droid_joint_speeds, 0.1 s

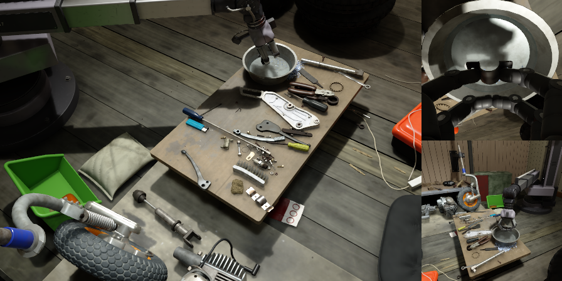R joints -67 193 198 5 -74 -107, 402 872 68, 4 29 -96, -99 12 0, 19, tips 18 -20 131, 18 16 131, -18 6 129, -18 -6 129. Torso joints 102. Camera 1398 327 1033, -60 18 -78, 39 92 -8

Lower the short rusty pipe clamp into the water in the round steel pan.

[0.00, 0.006, 0.006, -0.01, -0.05, 0.01, 0.96, 0.000, 0.000, 0.000, 0.000, 0.000, 0.000, 0.000, 0.000, 0.000, 0.000, 0.000, 0.000, -0.097]
